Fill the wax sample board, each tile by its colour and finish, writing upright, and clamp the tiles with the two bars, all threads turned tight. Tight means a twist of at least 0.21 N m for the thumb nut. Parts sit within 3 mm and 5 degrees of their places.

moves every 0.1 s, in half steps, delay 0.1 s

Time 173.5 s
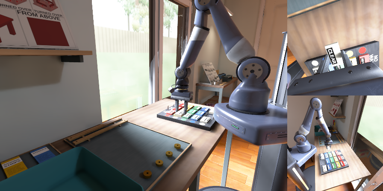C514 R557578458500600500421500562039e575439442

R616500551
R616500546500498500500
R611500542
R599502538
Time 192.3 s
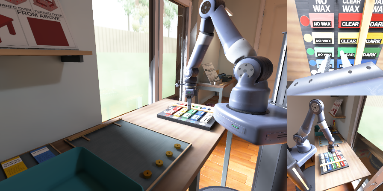C514 R570581484501600500531500595034e586442460

R374500472500464500500
R377500472500464500500
R376500473499464503500
R377500475499464503500
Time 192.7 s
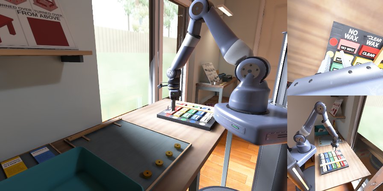C514 R543581478501600500504499600034e571446453

R376500473498464501500
R378498474498464501500
R376498473501464502500
R378500474501464502500
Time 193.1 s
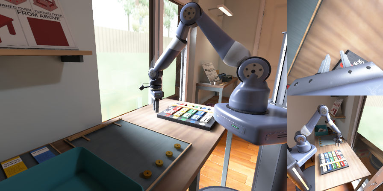C514 R516581472501600500477500597034e558453447

R376500473498464501500
R378498474498464501500
R380498473501464502500
R384500475501466502500
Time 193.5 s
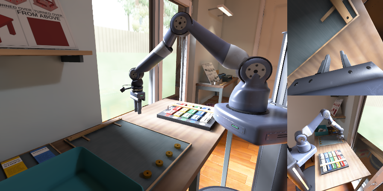C514 R488581466501600500451501587034e546465442

R392500477499468503500
R404500481499472503500
R418502484501476502500
R431508485500480500500
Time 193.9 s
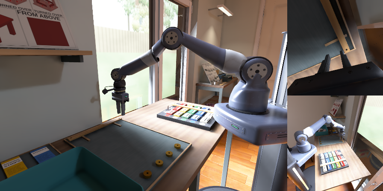C514 R465581461500600500432500573034e536481439

R449518490498486501500
R461524492499490503500
R477522494501494502500
R489516498501496502500
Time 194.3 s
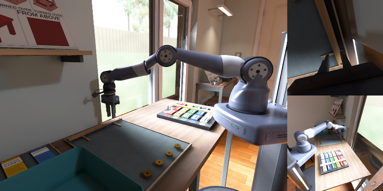C514 R452585458500600500423501564034e530500437

R498510501
R501504502
hold
hold
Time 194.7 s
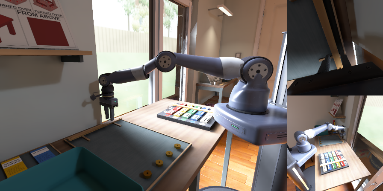C514 R451588458500600500422500563034e529504437

hold
hold
hold
R504498500
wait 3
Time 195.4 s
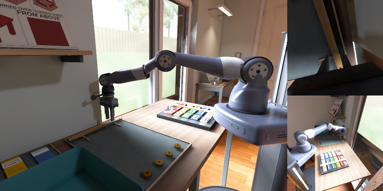C514 R451588458500600500422500563034e530504437

R502506499
R502514499
R502520499
R503520501
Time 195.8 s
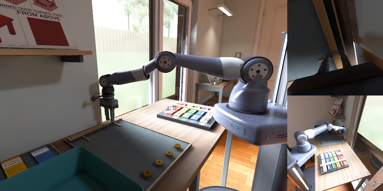C514 R451591458500600500422500563034e529506437

R504516500
R503506501
R502502499
hold
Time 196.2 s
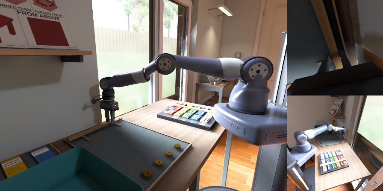C514 R451593458500600500422500563034e529507437

hold
R503498501500500500480
hold
hold
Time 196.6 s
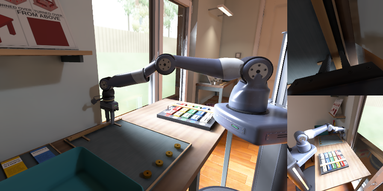C514 R451593458500600500422500563027e529507437

R502498499
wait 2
R503488501
R506476501500502500500
R520458501500506500500
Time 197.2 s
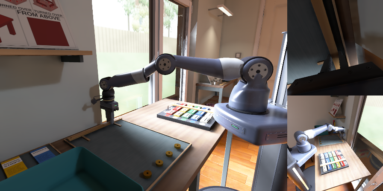C514 R451593458500600500422500563023e529507437

R540444503500512500500
R569440508500522500500
R595448510500530500500
R612466511500534500500
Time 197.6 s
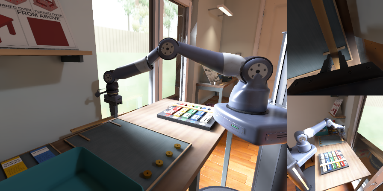C514 R460582459500600500429499570023e534486437

R627482513499538498500
R632492512499540498500
R632498512499542498500
R632500512499542498500
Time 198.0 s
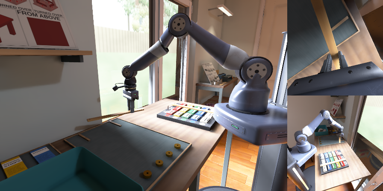C514 R485577462499600500451499587023e546463439

R632500512499540498500
R630500513500540500500
R631500515500540500500
R627498513499540498500
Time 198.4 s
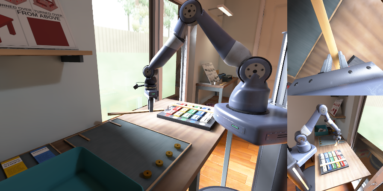C514 R517578465499600500485500599023e562448443

R629498512499540498500
R630500513499540498500
R630500513500542500500
R630498513502542499500
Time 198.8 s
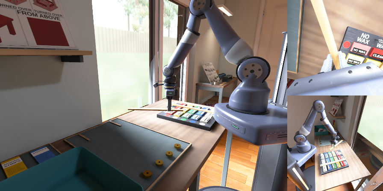C514 R542577468499600500512500599023e572442447

R627498513501540497500
R616500513499536498500
R604500514500532500500
R588500510502528499500
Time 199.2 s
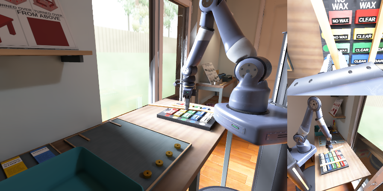C514 R569577471499600500541501591023e586438452

R576502508501524497500
R559508507501518497500
R545512507500514500500
R527514504500508500500
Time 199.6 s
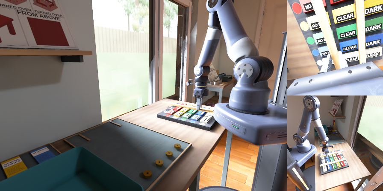C514 R586578472500600500558500582023e595437456

R513516501
R504512500
R500506500
hold
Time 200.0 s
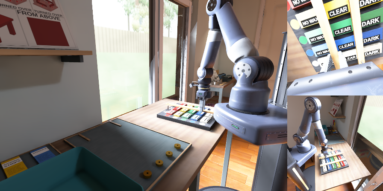C514 R590581473500600500560500580023e596439460

R500500500
R500500500
R500500500500502500500
hold
hold
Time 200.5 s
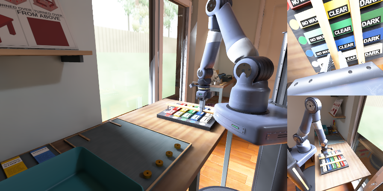C514 R590582473500600500561500579023e596439461

hold
hold
hold
R497500499
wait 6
R502502499
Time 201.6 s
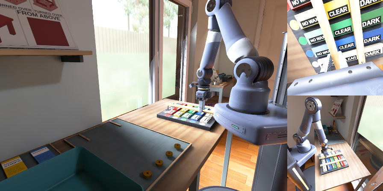C514 R590582473500600500561500579023e595439461

R502502499500498500500
R502504499
R502506499
R500506500
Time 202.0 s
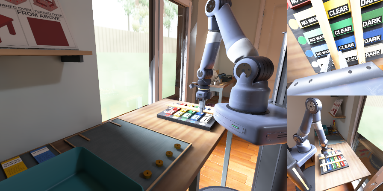C514 R590583473500600500560500580023e595440462

R500506500
R500506500
R500506500
hold
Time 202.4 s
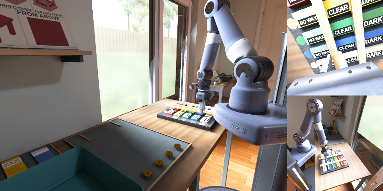C514 R590584473500600500560500580023e595441463

hold
R499500498
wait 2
R500504500
R500510500
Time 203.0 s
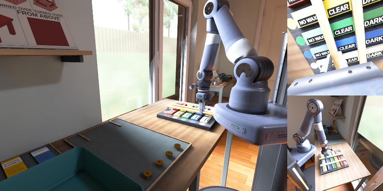C514 R590585473500600500560500580023e594442464

R500512500
R500510500
R500508500
R500506500
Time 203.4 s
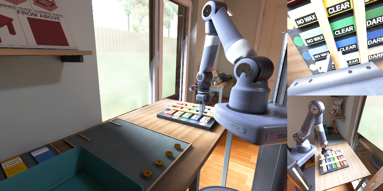C514 R590587473500600500560500580023e593444466

R500504500
hold
hold
hold
R500500500500500500510
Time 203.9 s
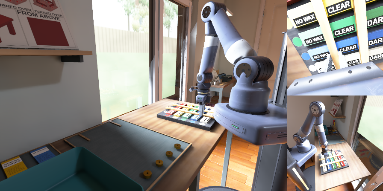C514 R590588473500600500560500580023e593445468

R500500500500500500506
hold
hold
hold
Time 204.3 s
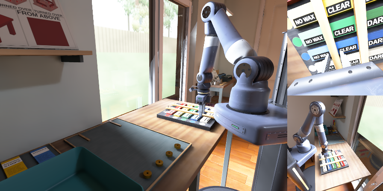C514 R590588473500600500560500580033e593445468

hold
hold
hold
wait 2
R499492498
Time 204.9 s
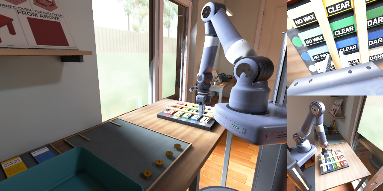C514 R590588473500600500560500580029e593445468

R499482498
R498470497500498500500
R494464494500492500507
R476470485500474500500
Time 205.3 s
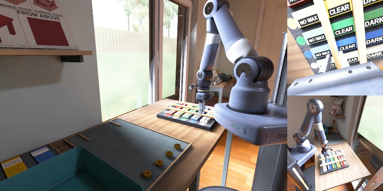C514 R589583473500600500559500581029e594442464

R454484473500454500500
R430494458500430500500
R411498441500410500500
R406500432500400500500
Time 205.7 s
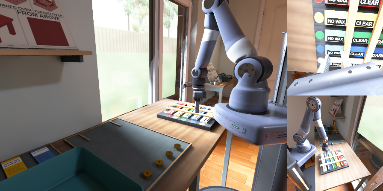C514 R577580465500600500521500598036e588438455

R406500425498396501500
R409500418498396501500
R413500413498396501500
R421500408498394501500
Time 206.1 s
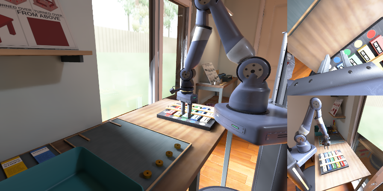C514 R557580449501600501446500584036e574439441

R424500401498392501500
R433500396498394501500
R441500395498396501500
R451500398498402501500
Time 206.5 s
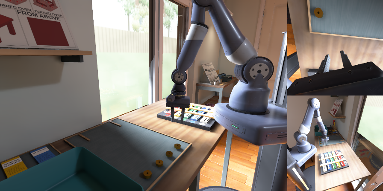C514 R542580427501600501402500519036e565440425

R461500406498412501500
R471502419498426501500
R479508430497438499500
R485518448497452499500
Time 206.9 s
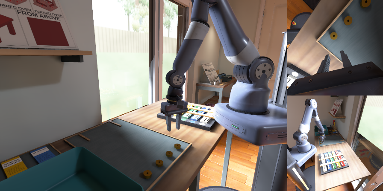C514 R533581405500600501412501453036e561442408

R492526462498464501500
R495524477498478501500
R497520488498488501500
R500512496
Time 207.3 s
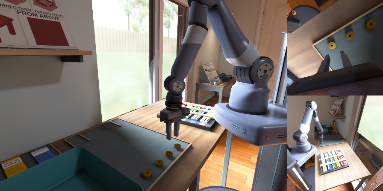C514 R532586400500600500422500438036e557446404

hold
R501500502
hold
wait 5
R504498502
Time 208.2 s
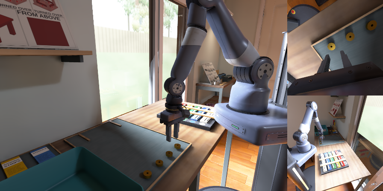C514 R532587399500600500422500437036e556447404

hold
hold
R500500500
B500501500
B496508494
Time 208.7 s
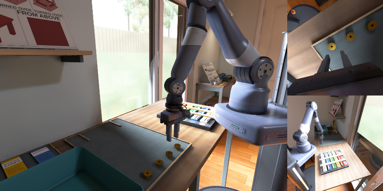C514 R532587399500600500422500437036e556447403

B491520484
B488527479
B489524482
B494512490
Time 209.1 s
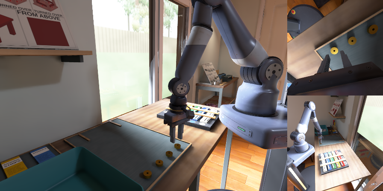C514 R536587396500600500420500441036e560447400

hold
hold
hold
hold
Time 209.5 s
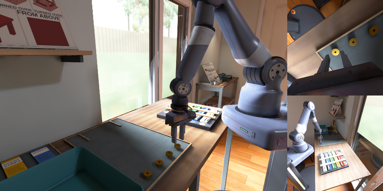C514 R537587396500600500419500442036e561447398

hold
hold
R500510500
R500522500
R500528500
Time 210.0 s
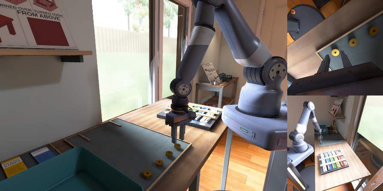C514 R537588396500600500419500441036e560448398

R500526500
R502520499
R502512499
hold
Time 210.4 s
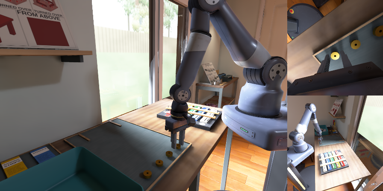C514 R537594395500600500419500441036e556452398

R501500502
R501500502500500500479
hold
hold
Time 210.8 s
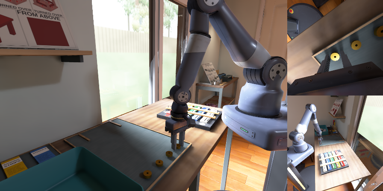C514 R537594395500600500419500441027e555453398

hold
hold
hold
R501488502500500500490
R503476505
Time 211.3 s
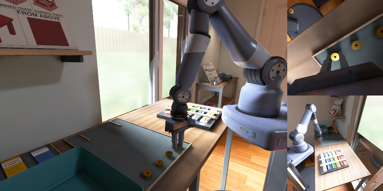C514 R537594395500600500419500441026e555453397

R506458520500504500500
R510444541500508500500
R521442572500514500500
R532450596500518500500
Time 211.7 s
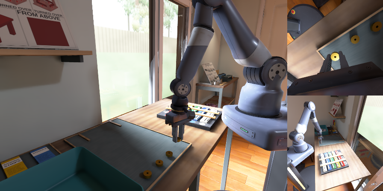C514 R538584402500600500417500445026e565443405

R540468613500522500500
R550486620502524499500
R561496620502524499500
R568498616502524499500
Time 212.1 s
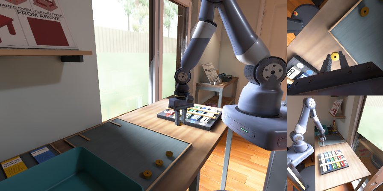C514 R548579426500600499408499460026e574439422

R575500609502524499500
R582500604502524499500
R589500597502524499500
R598500592502526499500
